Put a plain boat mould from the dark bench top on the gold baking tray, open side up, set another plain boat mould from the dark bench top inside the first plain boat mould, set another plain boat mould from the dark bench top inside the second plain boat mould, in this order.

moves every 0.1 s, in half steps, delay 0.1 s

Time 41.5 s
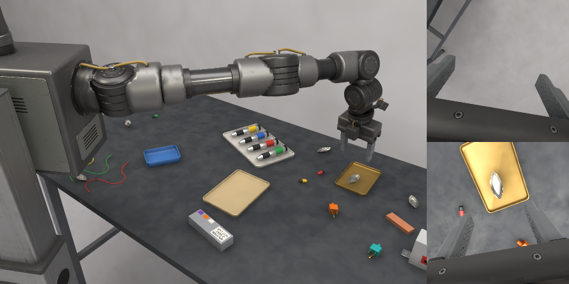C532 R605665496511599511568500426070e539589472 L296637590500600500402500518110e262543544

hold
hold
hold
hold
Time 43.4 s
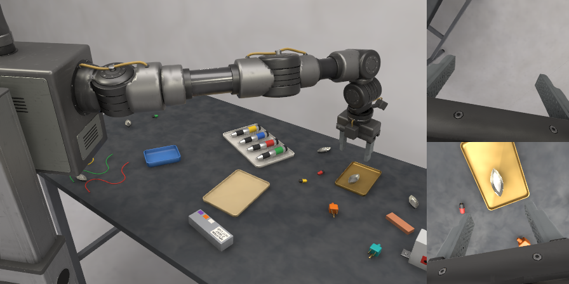C532 R605665496510599510568501426070e540589471 L296637590500600500402500518110e261543543

hold
hold
hold
hold
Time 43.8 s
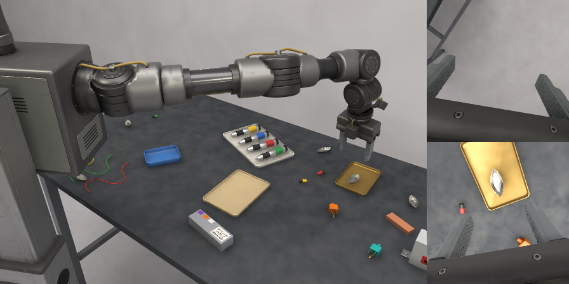C532 R605665496510599510568501426070e540589471 L296637590500600500402500518110e261543543

done
